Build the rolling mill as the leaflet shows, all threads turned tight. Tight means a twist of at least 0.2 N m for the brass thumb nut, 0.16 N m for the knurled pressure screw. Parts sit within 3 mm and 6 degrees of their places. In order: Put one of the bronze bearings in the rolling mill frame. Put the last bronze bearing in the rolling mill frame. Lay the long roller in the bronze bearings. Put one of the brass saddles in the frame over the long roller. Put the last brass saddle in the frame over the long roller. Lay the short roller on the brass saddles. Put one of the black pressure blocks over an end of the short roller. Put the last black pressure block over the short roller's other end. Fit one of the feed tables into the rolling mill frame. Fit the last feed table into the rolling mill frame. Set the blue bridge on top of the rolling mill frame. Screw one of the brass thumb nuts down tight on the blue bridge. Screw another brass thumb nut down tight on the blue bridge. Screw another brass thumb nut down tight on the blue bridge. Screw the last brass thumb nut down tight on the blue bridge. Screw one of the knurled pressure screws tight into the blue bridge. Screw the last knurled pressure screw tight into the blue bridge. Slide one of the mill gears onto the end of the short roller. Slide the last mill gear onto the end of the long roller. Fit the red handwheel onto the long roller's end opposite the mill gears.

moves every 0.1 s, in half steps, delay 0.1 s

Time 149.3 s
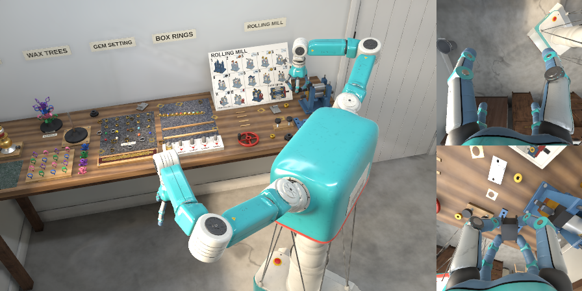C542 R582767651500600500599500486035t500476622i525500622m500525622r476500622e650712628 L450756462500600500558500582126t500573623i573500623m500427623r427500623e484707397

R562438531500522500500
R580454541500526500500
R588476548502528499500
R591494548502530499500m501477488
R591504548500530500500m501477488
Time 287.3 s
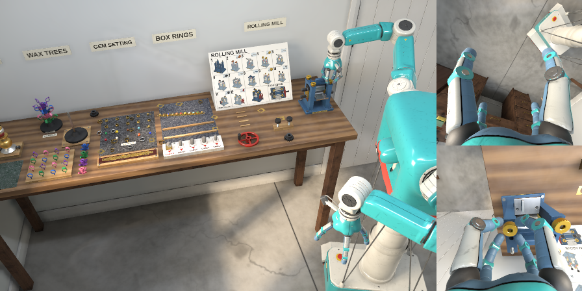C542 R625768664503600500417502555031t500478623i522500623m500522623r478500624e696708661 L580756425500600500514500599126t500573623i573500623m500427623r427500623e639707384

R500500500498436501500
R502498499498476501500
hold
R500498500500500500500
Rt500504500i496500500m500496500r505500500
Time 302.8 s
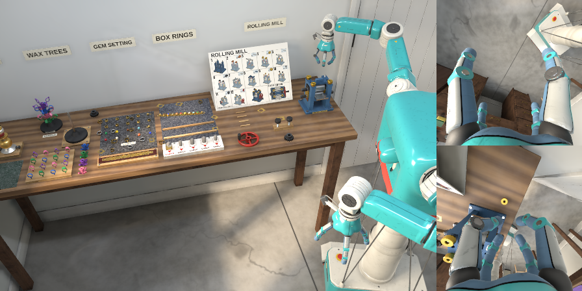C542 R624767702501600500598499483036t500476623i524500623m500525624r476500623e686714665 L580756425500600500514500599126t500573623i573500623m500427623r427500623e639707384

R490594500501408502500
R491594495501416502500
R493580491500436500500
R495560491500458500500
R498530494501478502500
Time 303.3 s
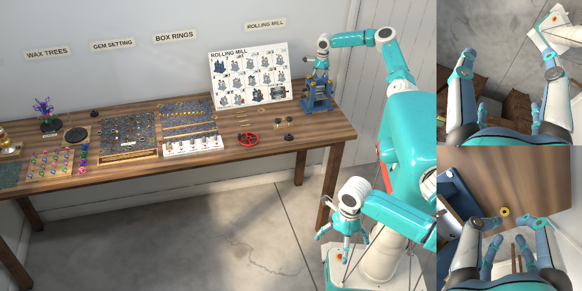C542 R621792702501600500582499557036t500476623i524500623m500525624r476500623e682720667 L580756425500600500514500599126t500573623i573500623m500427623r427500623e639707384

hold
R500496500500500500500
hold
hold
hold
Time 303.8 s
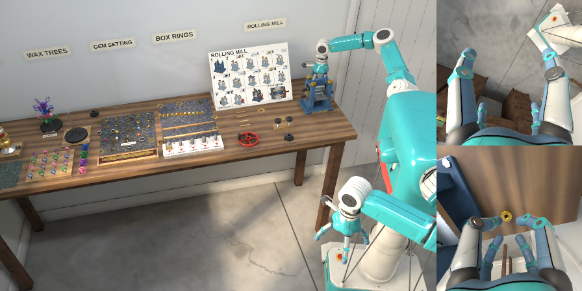C542 R621796702500600500576500565036t500476623i524500623m500525624r476500623e681722668 L580756425500600500514500599126t500573623i573500623m500427623r427500623e639707384

hold
hold
R501500502
hold
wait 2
R496524495
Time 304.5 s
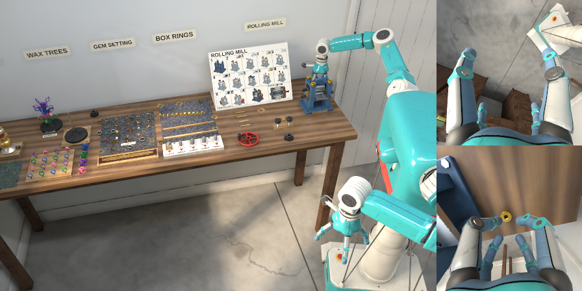C542 R621796702500600500576500565036t500476623i524500623m500525624r476500623e681722668 L580756425500600500514500599126t500573623i573500623m500427623r427500623e639707384

R492548493
R494556495
R498546497
R500526497e490504500
R502506499e494496499
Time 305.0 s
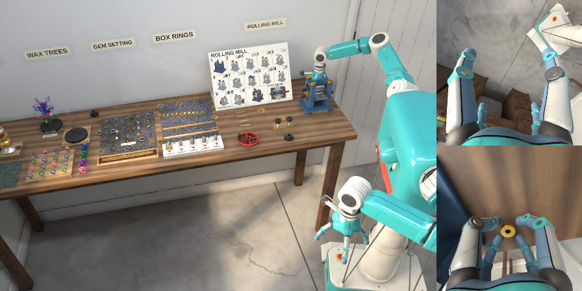C542 R619808701501600500576499564036t500476623i524500623m500525624r476500623e679727669 L580756425500600500514500599126t500573623i573500623m500427623r427500623e639707384

hold
hold
Rt500504500i496500500m500495500r505500500
Rt500505500i495500500m500494500
Rt500505500i495500500m500494500r506500500
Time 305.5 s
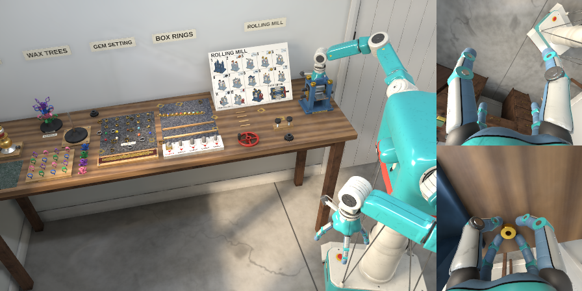C542 R619808701500600500576500565032t500478623i523500623m500523624r478500623e678726669 L580756425500600500514500599126t500573623i573500623m500427623r427500623e639707384

Rt500505500i495500500m500494500r506500500
Rt500502499i497500499m500496498r503500499
Rt500506498i492500497m500491496r509500496
Rt500509496i487500494m500486493r513500493
Rt500510495i487500493r514500493
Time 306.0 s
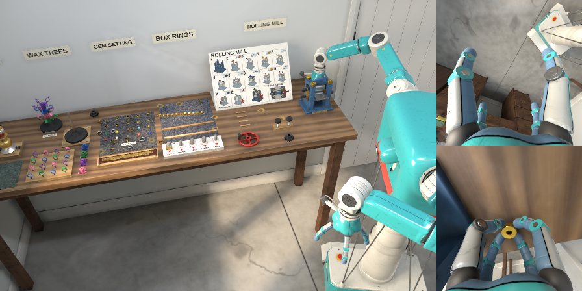C542 R619808701500600500576500565022t500482623i518500623m500517623r482500623e678726669 L580756425500600500514500599126t500573623i573500623m500427623r427500623e639707384

Rr513500494
hold
Rt500508496i488500495
hold
hold
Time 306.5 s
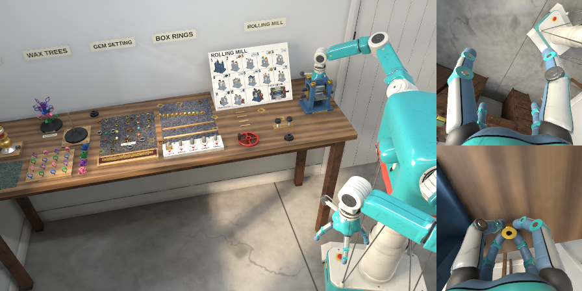C542 R619808701500600500576500565021t500483622i517500622m500517623r483500623e678726669 L580756425500600500514500599126t500573623i573500623m500427623r427500623e639707384

R502472503
R504444505498498501500
R505418506498488501500
R502402503500472500500
R494398492500448500500
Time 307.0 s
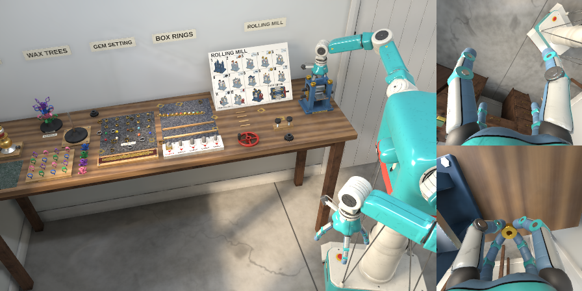C542 R620795702500600500572500569021t500483622i517500623m500517623r483500623e680722668 L580756425500600500514500599126t500573623i573500623m500427623r427500623e639707384

R484400477500426500500
R480406465500414500500t500510496i486500493m500485493r514500493
R482412461501408502500t500511495i484500492m500483492r516500492
R488418456501406502500t500512494i482500490m500482490r518500490
R501422449500408500500
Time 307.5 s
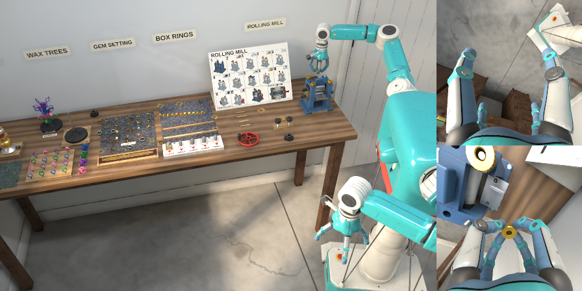C542 R616770694499600501507500600020t500483623i517500622m500517623r483500623e683716666 L580756425500600500514500599126t500573623i573500623m500427623r427500623e639707384

R521438438500410500500
R537460436500416500500i483500491
R531498455500436500500
R518528478499460498500t500510495i486500493m500485493r515500493
R508526494497482500500t500509496i488500494m500487494r513500494
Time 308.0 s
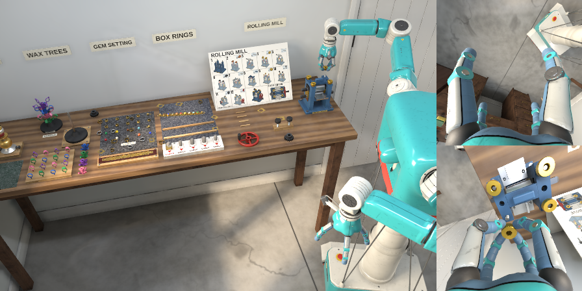C542 R622761680499600501439499579020t500483623i517500622m500516623r483500622e691708662 L580756425500600500514500599126t500573623i573500623m500427623r427500623e639707384

R503508500t500508496m500488494r512500494
hold
R500498500500500500500
hold
hold
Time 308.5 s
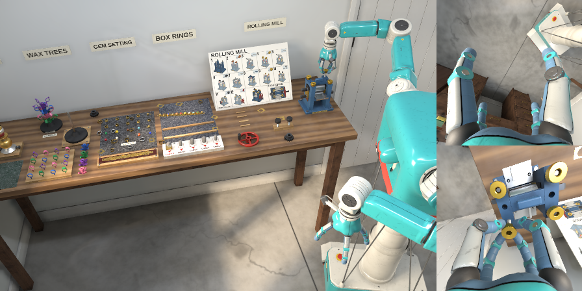C542 R622764680500600500435500576021t500483623i517500622m500517623r483500623e692708662 L580756425500600500514500599126t500573623i573500623m500427623r427500623e639707384

hold
R501508502499500498500t500510495i486499493m500485493r515499493
R501518502t500514492i481499489m500480489r520499489
R500518500500500497500i480499489m500479488
R500512500i480499489r521499488
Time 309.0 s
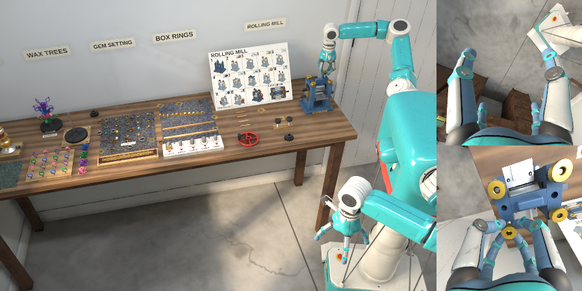C542 R622767680501600499435501576020t500483622i517500622m500517623r483500622e692709662 L580756425500600500514500599126t500573623i573500623m500427623r427500623e639707384

R500510500i480499489r521499488
R501510502500504500500i480499489
R500506500500524500500i480499489r520499489
R500500500500548500500t500515492i479499488m500479488r522499488
R501500502500574500500t500517490i476499485m500476485r524499485
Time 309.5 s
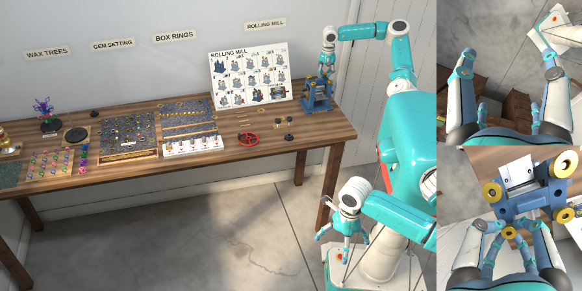C542 R622769680501600500445501584020t500483622i517500622m500516622r483500622e691709663 L580756425500600500514500599126t500573623i573500623m500427623r427500623e639707384

R501500502500596500500t500519489i474499483m500473483r527499483
R503500500502604499500t500520488i472499482m500472482r528499482
R503498500502606499500i473499482r528499481
R503498500502606499500i473499482r528499482
R502498499500606500500
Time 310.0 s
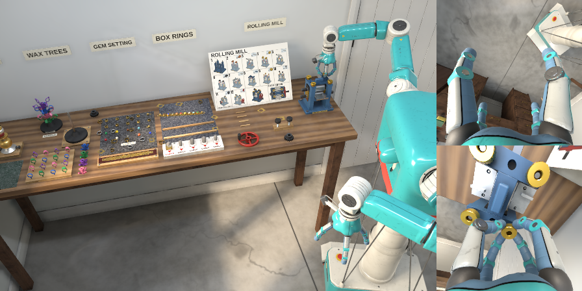C542 R622769680501600500531500595019t500483622i516500622m500516622r484500622e691708662 L580756425500600500514500599126t500573623i573500623m500427623r427500623e639707384

R502498499500608500500t500515492i480499488m500479488r521499488
R502498499502606499500t500514493i481499489m500480489r520499489
R502498499500606497500i480499489r520499489e500506503
R502498499499606498500i480499489r520499489
R500498497500606500500t500515492i479499488m500479488r521499488
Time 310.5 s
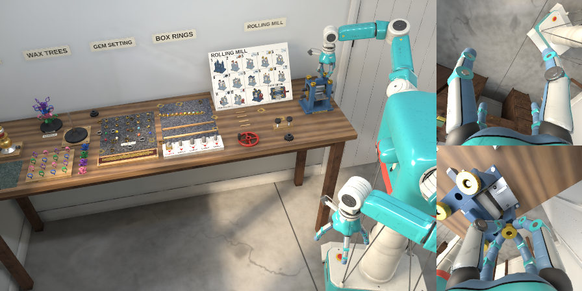C542 R622769680501600499597499526020t500483622i517500622m500516622r484500622e691708662 L580756425500600500514500599126t500573623i573500623m500427623r427500623e639707384

R500498497502606499500t500517490i476499486m500476485r524499485
R500498497502606499500t500515492i479499488m500478488r521499488
R500498497502606499500t500517490i476499486m500476485r524499485
R500496497500606497500t500519489i473499484m500473483r527499483
R500496497499606498500t500520488i472499482m500472481r528499481
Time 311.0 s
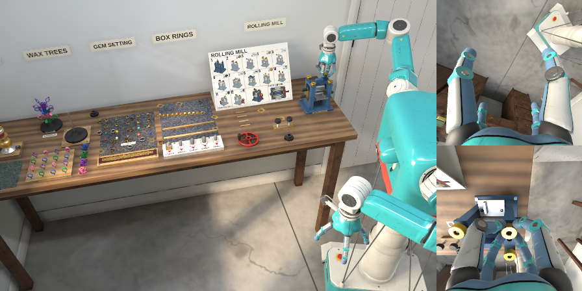C542 R622769680501600500575499434020t500483622i517500622m500516622r484500622e691708662 L580756425500600500514500599126t500573623i573500623m500427623r427500623e639707384

R500496497500606500500i472499482r528499482
R499496498502606499500i472499482r528499482
R499496498502606499500
R499496498500606500500i472499482r528499482
R499496498500606500500i472499482r528499482
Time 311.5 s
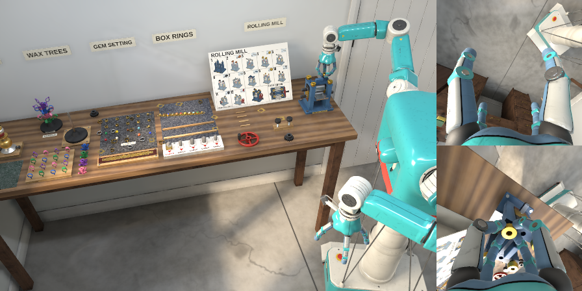C542 R622769680501600500486500401019t500483622i517500622m500516622r484500622e691707662 L580756425500600500514500599126t500573623i573500623m500427623r427500623e639707384

R499496498502606499500i472499482r528499482e498508504
R499496498502606499500i472499482r528499482
R497496500500606500500t500518490i475499485m500475485r525499485
R498496501500606500500t500519489i474499483m500474483r526499483
R498496501500600500500t500520488i472499482m500472482r528499482
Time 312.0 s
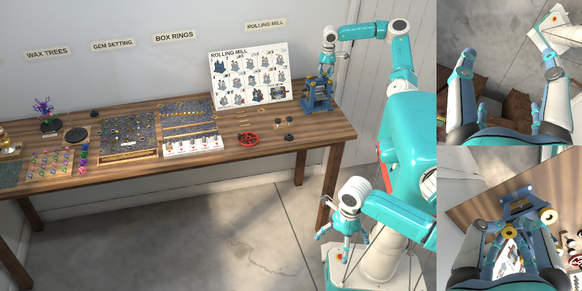C542 R622769680501600500410501457019t500483622i517500622m500516622r484500622e691708662 L580756425500600500514500599126t500573623i573500623m500427623r427500623e639707384

R498494501500564500500i472499482r528499482
R500494500500524500500i472499482r528499482
Ri472499482r528499482
Ri472499482r528499482
Rt500516491i478499487m500478487r522499487
R500494500500494500500t500505498i492500497m500492497r508500497
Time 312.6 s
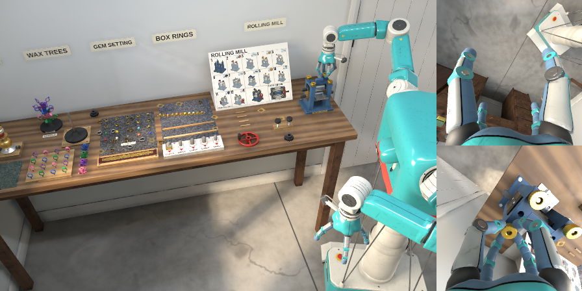C542 R622769680501600499400501494019t500483622i517500622m500516622r484500622e691707662 L580756425500600500514500599126t500573623i573500623m500427623r427500623e639707384

R502494499500482500500t500499500i501500500m500501500r499500500
R502494499500446500500t500498500i502500500m500502500r498500500
R502494499498410501500t500497499i503500499m500503499r497500499
R502494499498392501500
R502496499498390501500t500498500i502500500
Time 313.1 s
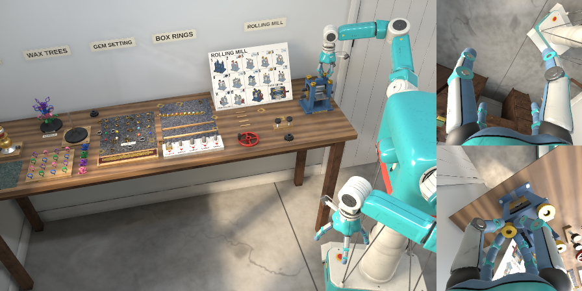C542 R622769680501600499415500448026t500480622i519500622m500519622r481500622e691707662 L580756425500600500514500599126t500573623i573500623m500427623r427500623e639707384

R503496500498390501500m500503500r498500500
R503496500498390501500t500499501i502500501m500503501r498500501
R502498499500388503500t500499501i502500501r498500501
R500498500500388503500t500499501r498500501
R500498500501390502500
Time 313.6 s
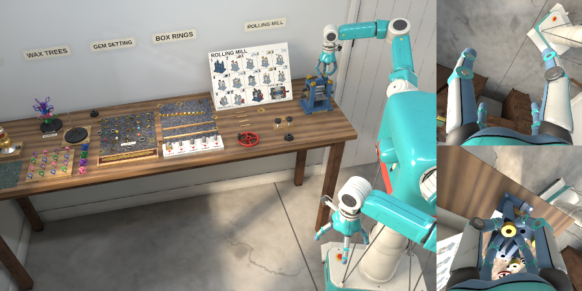C542 R622768680501600499501499400031t500478623i522500623m500522623r478500623e691707662 L580756425500600500514500599126t500573623i573500623m500427623r427500623e639707384

R500498500500390500500t500499500i501500500m500501500
R502498499498388501500
R503498500498388501500
R503496500500390503500
R500496500500390503500
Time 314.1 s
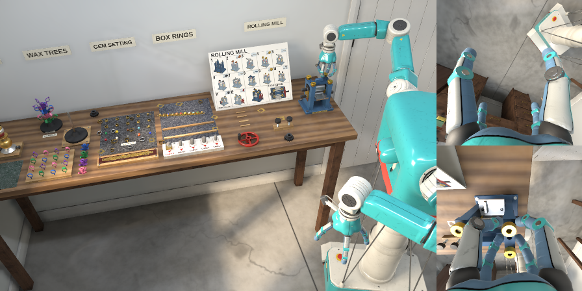C542 R622768680501600499586499450033t500477623i523500623m500523623r477500623e691708662 L580756425500600500514500599126t500573623i573500623m500427623r427500623e639707384

R500498500498390501500
R500498500500390500500
R500498500498390501500
R502498499498390501500
R503498500500390503500
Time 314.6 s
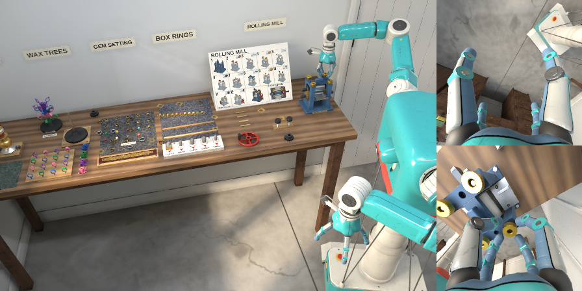C542 R622768680501600499588499548033t500477623i523500623m500523623r477500623e691708662 L580756425500600500514500599126t500573623i573500623m500427623r427500623e639707384

R503498500500388503500
R502498499498388501500e501508504
R500498500498390501500
R500498500498390501500
R500500500501390502500
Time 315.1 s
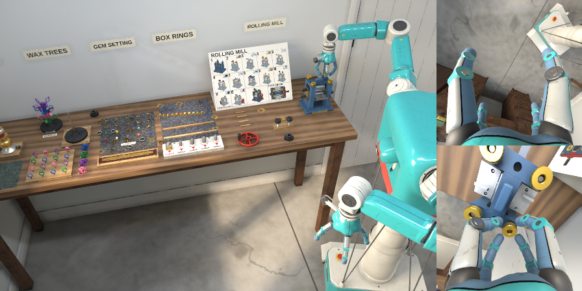C542 R622768680501600499504501600033t500477623i523500623m500523623r477500623e691709662 L580756425500600500514500599126t500573623i573500623m500427623r427500623e639707384

R500500500500388503500
R503500500498390501500
R503500500498390501500
R500500500500396500500
R500500500500434500500
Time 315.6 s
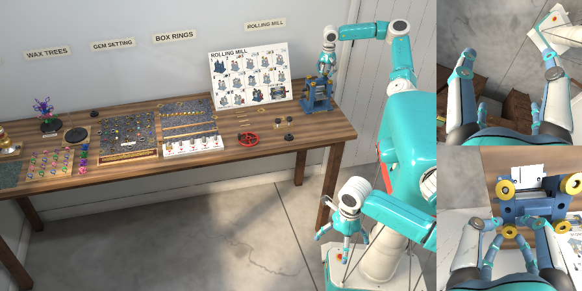C542 R622769680501600499417501556033t500477623i522500623m500523623r477500623e692709662 L580756425500600500514500599126t500573623i573500623m500427623r427500623e639707384

R502500499500476500500i502500501
R502498499
hold
Rt500504500i496500500m500496500r504500500
R500498500500504500500t500505500i495500500r505500500
R500498500500510500500i494500500m500495500r505500500
